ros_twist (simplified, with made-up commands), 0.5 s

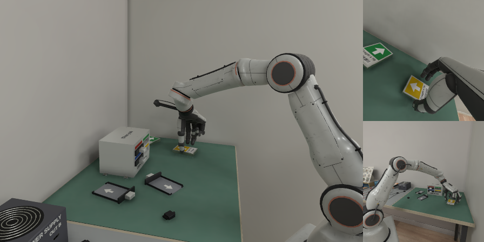R 732 -42 838, -1 -2 -100, 47 -88 1, 80, tips 21 16 177, 34 117 178, 9 117 178, -14 57 94, -30 56 85. Base. Camera -85 690 1251, 73 -62 -27, -63 -77 6

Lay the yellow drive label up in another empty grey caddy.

twist: {linear: {x: -0.001, y: 0.002, z: -0.030}, angular: {x: 0.00, y: 0.01, z: 0.02}}
gripper: {position: 0.080}
thumb: {thumb_x: 0.000, thumb_y: 0.000, thumb_z: 0.000}
index: {index_x: 0.000, index_y: 0.000, index_z: 0.000}
middle: {middle_x: 0.000, middle_y: 0.000, middle_z: 0.000}
ring: {ring_x: 0.000, ring_y: 0.000, ring_z: 0.000}
little: {little_x: 0.000, little_y: 0.000, little_z: 0.000}
cmd_vel: {linear: {x: 0.000, y: 0.000}, angular: {z: 0.000}}
